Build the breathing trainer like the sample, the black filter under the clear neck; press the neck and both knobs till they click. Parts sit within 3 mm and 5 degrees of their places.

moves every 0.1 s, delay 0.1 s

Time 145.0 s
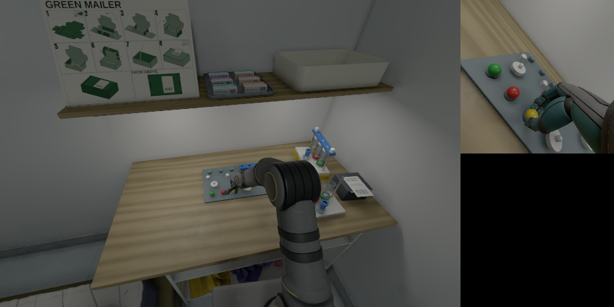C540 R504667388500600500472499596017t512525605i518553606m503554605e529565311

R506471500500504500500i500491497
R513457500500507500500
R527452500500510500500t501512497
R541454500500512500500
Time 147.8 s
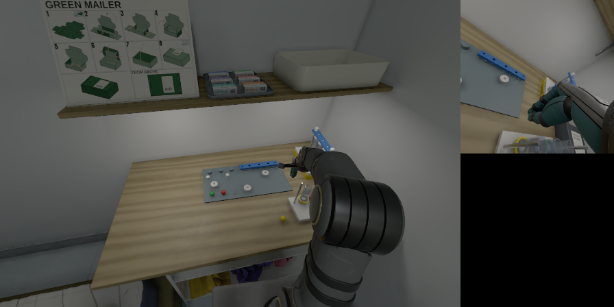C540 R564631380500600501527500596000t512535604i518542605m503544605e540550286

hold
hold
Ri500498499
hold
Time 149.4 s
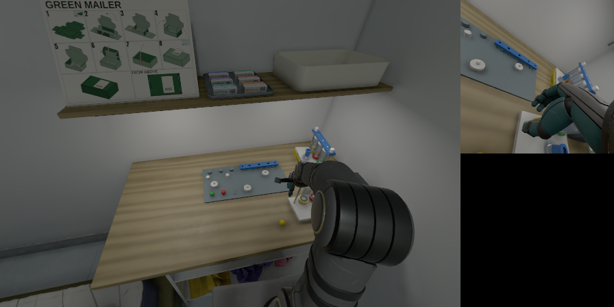C540 R559645364496599489529511595038t512514604i518564606m503564605e539549282

R484543453488502503500i500501500
R487539464490501502500t500501500
R492533477493501502500
R496525489i500499500
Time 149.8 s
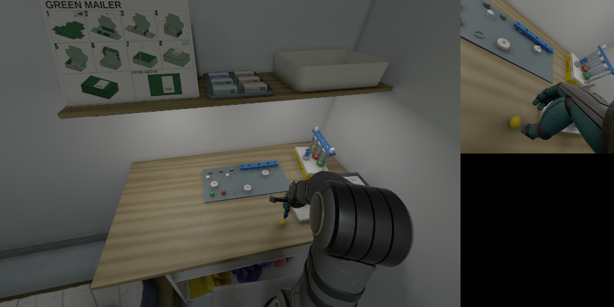C540 R554658351493597478530523593039t512514604i518565606m503565605e538549284

R499518496
R500512499
R500508500
R500505500
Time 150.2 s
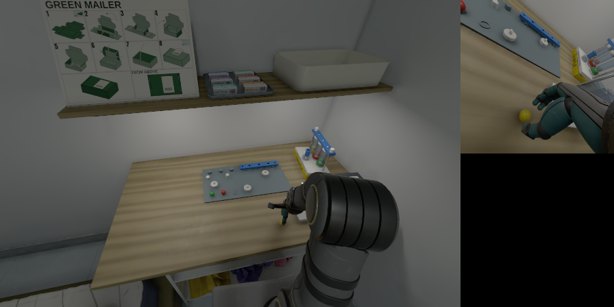C540 R554663349492597477530524592038t512514604i518564606m503565605e539550287

R500503500
hold
hold
hold
R500509501
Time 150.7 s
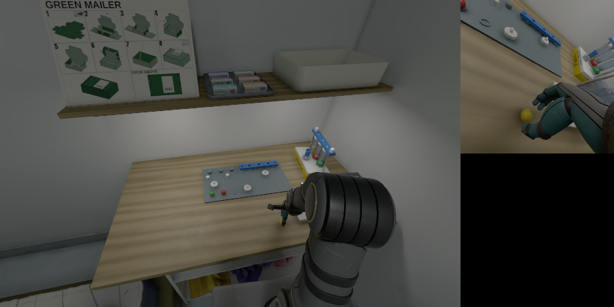C540 R553664349492597477530524592038t512514604i518564606m503565605e539550288

R500516501t500502500i500497499m500498500
R500519501t500505500i500494499m500496500
R501516501i500495500m500496500
R501510500t500504500i500496500m500496500
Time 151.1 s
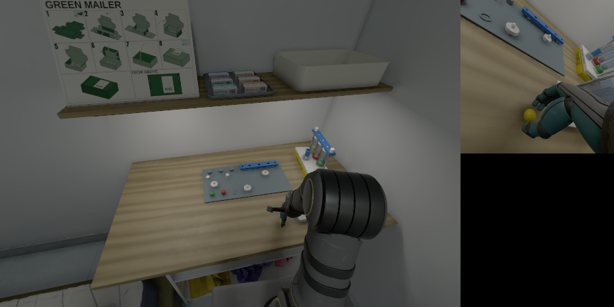C540 R553669349492597477530524592031t512518604i518560605m503562605e540552292

Rt500503500i500497500m500496500
Rt500503500i500496500m500496500
Rt500503500i500496500m500496500
Rt500504500i500496500m500496500
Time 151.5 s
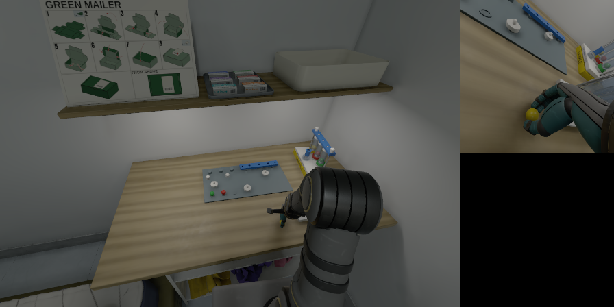C540 R554670349492597477530524592024t513521604i518556605m503557605e540553294

Rt500504500i500496500m500496500
Rt500499500i500501500m500496500
Rm500498500
R500495500t500505499i499497499m501500500
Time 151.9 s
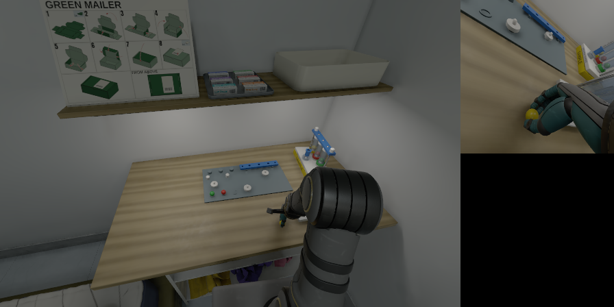C540 R554670349492597477530524592021t513521605i518555605m503554605e540553294

R500485500t501510498i499494499m500500499
R500471501t500507499i500496500
R500456501i500496499m500498499
R500444501501500500500t500506499
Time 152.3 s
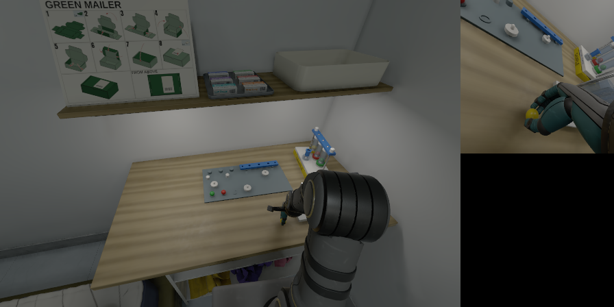C540 R554663349492597477530524592019t512523604i518554606m503555605e539550287

R501436501502501499500t501507498i500495498
R506434505504502498500t501509498m500497499
R514436511506503497500i500494498
R525444521507503497500t501510497
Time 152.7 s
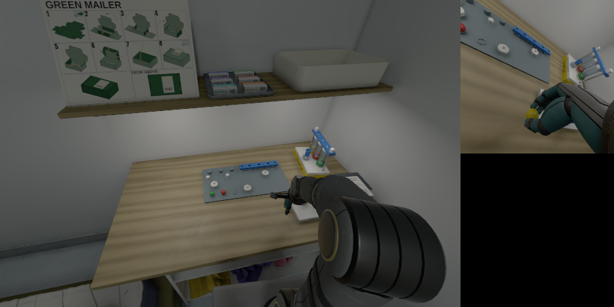C540 R555642351494598481532520593018t512523604i518553605m503554605e538547272

R535455529508504497500
R543467537509504497500i499493498m500496499
R548477542509504496500
R549488542509504496500
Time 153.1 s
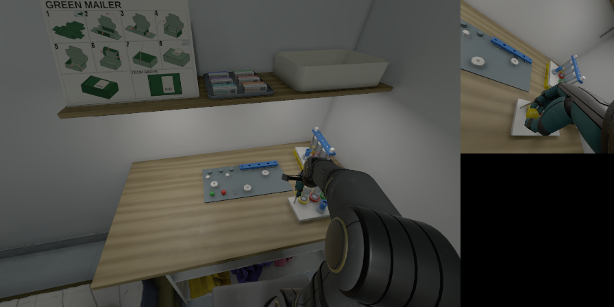C540 R565630360496599489536512593018t512524604i518553605m503554605e538547271

R547498540508504496500
R538508532507503497500
R525517521505502498500
R513520511
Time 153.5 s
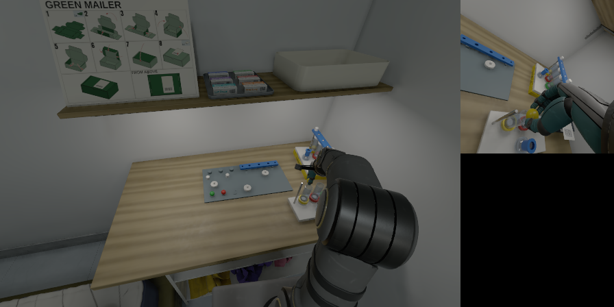C540 R579630372499600497540503592018t512523604i518553605m503554605e540549283

R505518504502501499500
R502514501
R501510501
R500507501
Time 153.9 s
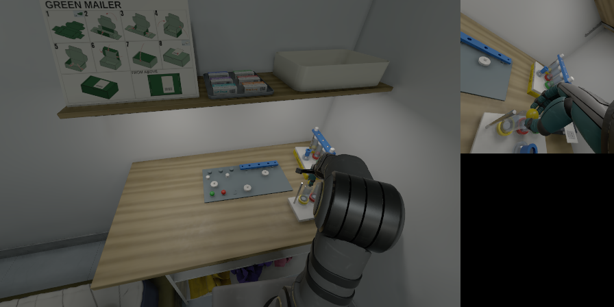C540 R581636374500600500540500591018t512523604i518553605m503554605e542551288

hold
R500503500
hold
R500501500
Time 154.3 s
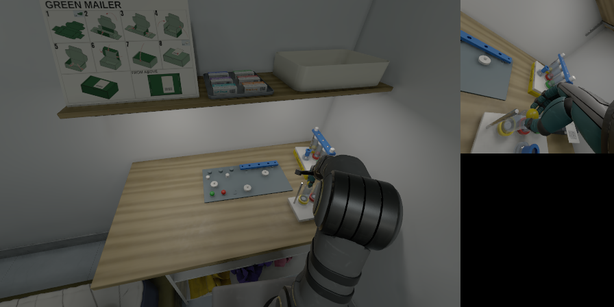C540 R581637374500600500541500591018t512523604i518553605m503554605e542551289

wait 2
R500502500
R500504500
R500506500
R500506500
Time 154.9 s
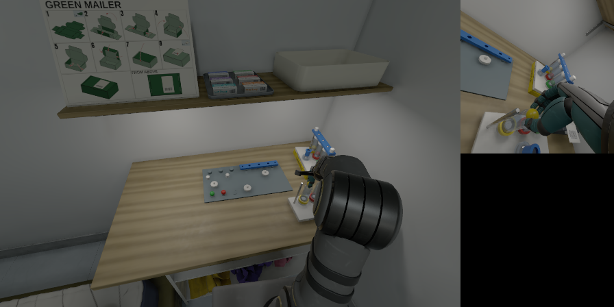C540 R581638374500600500540500591018t512523604i518553605m503554605e542551289

R500506500
R500506500
hold
hold
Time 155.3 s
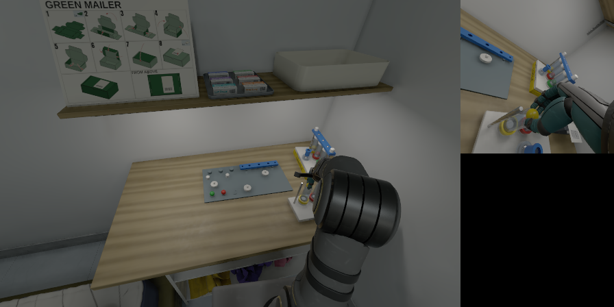C540 R581640374500600500540500591018t512523604i518553605m503554605e542551290

R500501501
hold
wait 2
Rt501505499i500497499m500498499
R500501500t500501500i500499500m500499500
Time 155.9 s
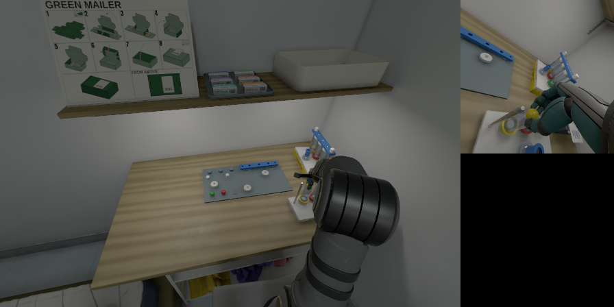C540 R581640374500600500541500591018t512523604i518553605m503554605e542552290

Rt500499500i500501500m500501500
R500499500t500499500i500502500m500502500
R500491500t500498500i500503500m500503500
R499481501t500501500i500499500m500501500
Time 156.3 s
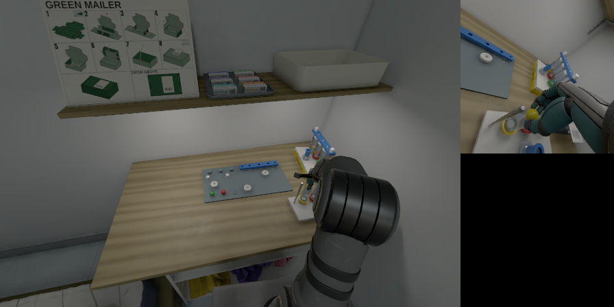C540 R581640374500600500540500591022t512521604i518556605m503556605e542551290

R494468503500498500500t500495500i500505500m500506500
R486462506500495500500t500495500i500507500m500507500
R469473512500491500500
R453491517500488500500m501503500
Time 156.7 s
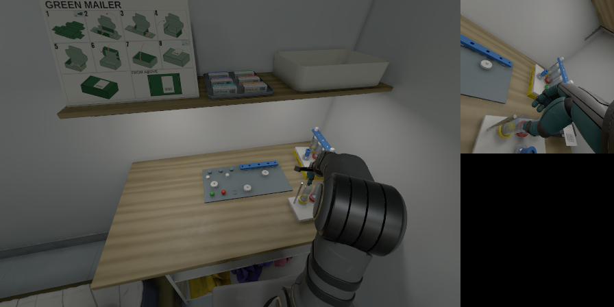C540 R579631375500600500538500593031t512517604i518561605m503561605e541550287

R441508520500486500500
R435517520500485501500
R433521518500484501500
R432522517500483501500
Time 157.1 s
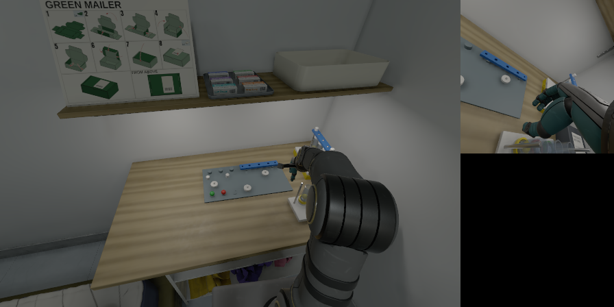C540 R558633381500600500521500598034t512516604i518563605m504563605e538550288

R432523515500482500500
R433522513500482500500
R432522511500482500500
R432522509500482501500
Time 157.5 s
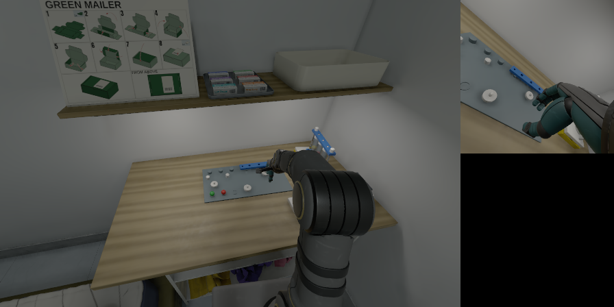C540 R539640385500600500504500600034t512516604i518563605m504563605e535552292

R431522507500482501500
R431522505500482501500
R431522503500483500500
R432522501500484500500
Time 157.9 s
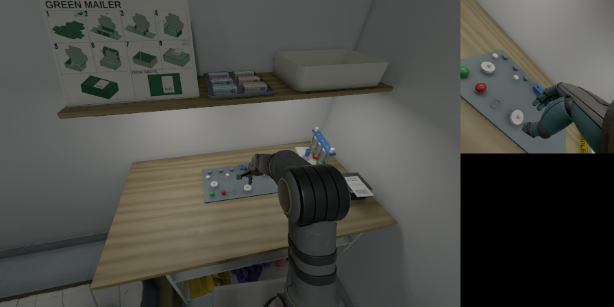C540 R517647387500600499484501599034t512516604i518563605m504563605e532555297

R435522499500486500500
R440522498500487501500
R455522497500490501500
R471523497500492501500
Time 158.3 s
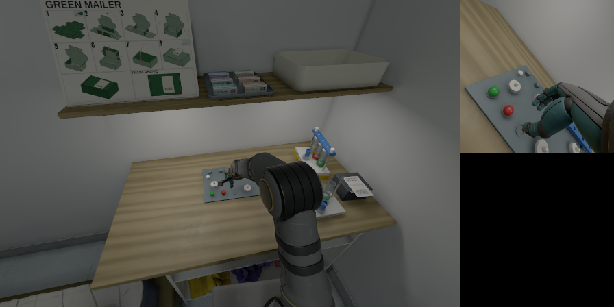C540 R496655390500600499469501595034t512516604i518563605m504563605e525560306

R486520499
R495516500
R499511500
R500507500
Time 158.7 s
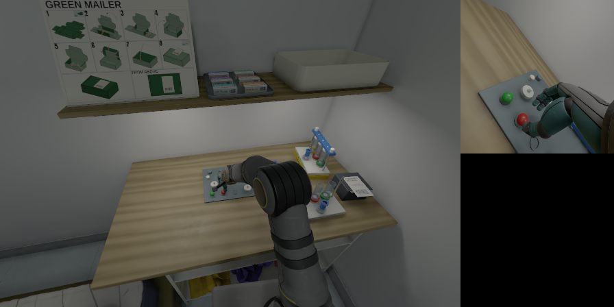C540 R490661389500600499464500593034t512516604i518563605m504563605e523563310

R501505500
hold
R501502500
hold
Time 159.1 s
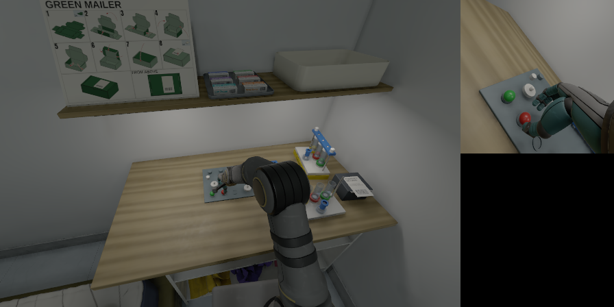C540 R490663389500600499464500593034t512516604i518563605m504563605e523564311

hold
hold
R501506500
R501513499501500500500t500503500i500498500m500497500
R501516499t500505500i500496500m500495500
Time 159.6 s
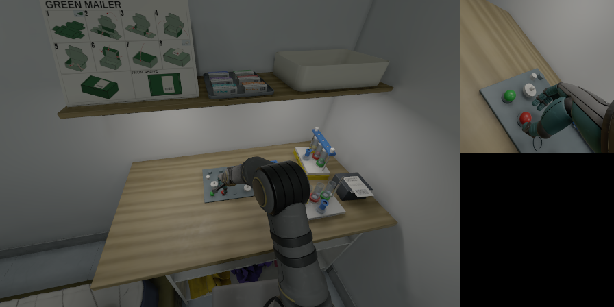C540 R490664389500600500464500593034t512516604i518563605m504563605e523565312

R501514499t500505500i500496500
R501509500t500504500i500496500m500495500
Rt500504500i500496500m500495500
Rt500504500i500496500m500495500
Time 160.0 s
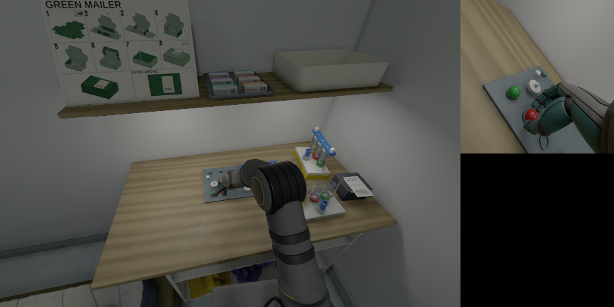C540 R491668389500600500463500593024t512522604i518558605m504557605e523567313

Rt500504500i500496500m500495500
Rt500499500i500496500m500501500
Rt500502500i500499500m500499500
Rt501507498i499498499m500498499
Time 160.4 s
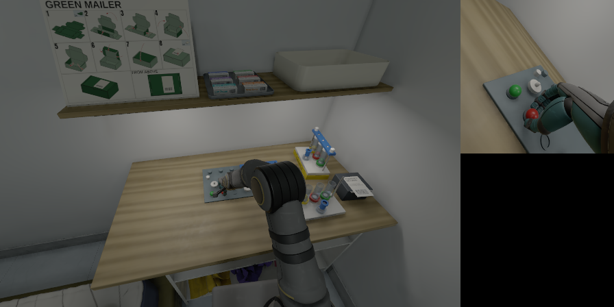C540 R491668389500600500464500593020t512522605i518555605m504555606e523567313

Rt501509498i499497499m500497499
hold
R501498500i500495499m500496499
R501489500500501500500
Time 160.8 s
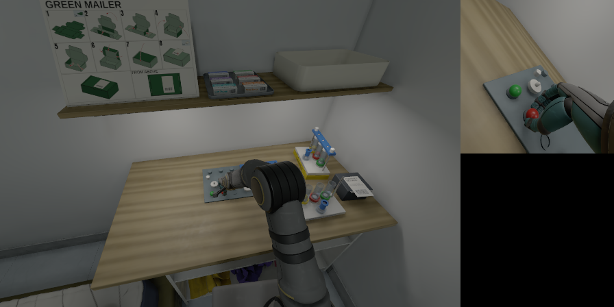C540 R491668389500600500464500593019t513524604i517555605m504555606e523567313

R503478500500502500500
R510463501500505500500
R521454501500508500500
R538455502500511500500
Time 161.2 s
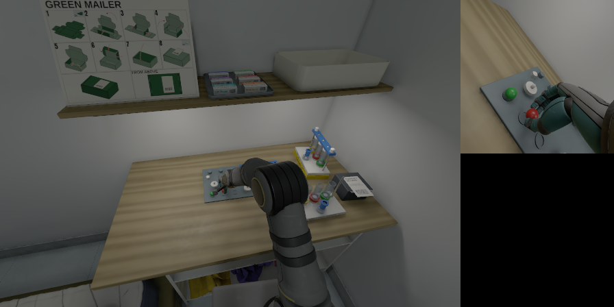C540 R492661389500600500466500594018t513524604i518554605m503554606e523562308

R552462502500513500500
R563471502499514500500
R568477500499515500500
R570480499499516500500
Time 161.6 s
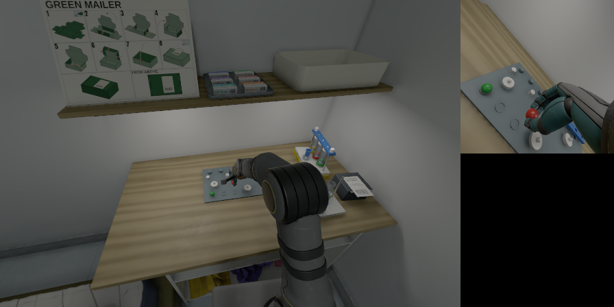C540 R508649390500600500480500598018t513524604i518554605m503554606e529556301

R571481498500517500500
R571482497500517499500
R571482496500517499500
R570482495500517499500
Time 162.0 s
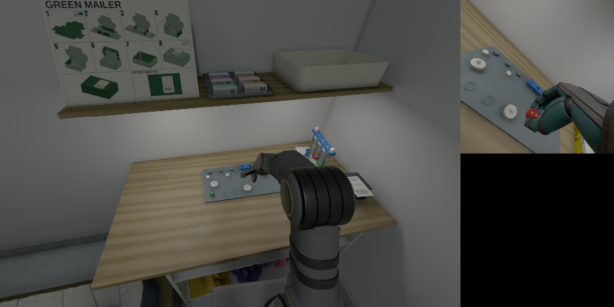C540 R531642386500600500498500600018t513524604i518554605m503554606e534553294

R570482494500517500500
R570482492500517500500
R571482491500517500500
R570481490500516500500
